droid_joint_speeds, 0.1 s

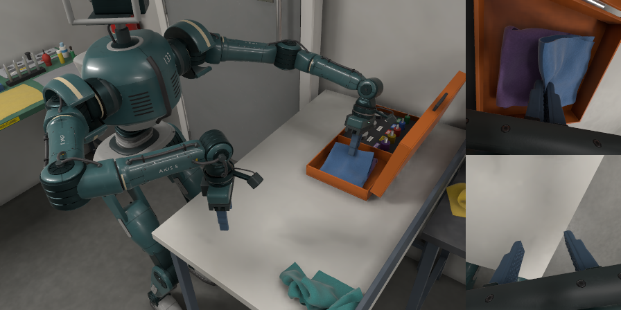R joints 93 34 -94 97 93 -88 28, 473 -130 165, 0 1 -100, 56 -83 0, 60. L joints 70 49 -74 53 100 -82 0, 555 385 60, 0 -34 -94, 0 -94 34, 3. Torso joints 372. Base. Camera 968 -587 879, -55 56 -62, 76 64 -9

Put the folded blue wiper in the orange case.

[0.00, 0.00, 0.00, 0.00, 0.00, 0.00, 0.00, 0.46, -0.02, -0.02, 0.02, -0.19, 0.00, -0.02, -0.17, 0.96, 0.000, 0.000, 0.000, 0.00]
